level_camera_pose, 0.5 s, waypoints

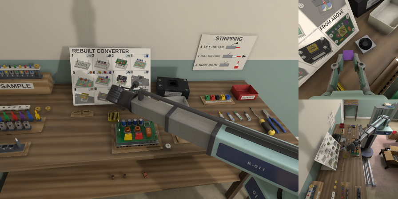R -24 706 786, 29 75 60, 84 11 -54, 27. Base. Camera 753, 6 64 76, 100 -9 0
R494677446529575560584511446027 B500500500

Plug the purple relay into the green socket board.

R495675447493587549541547422000
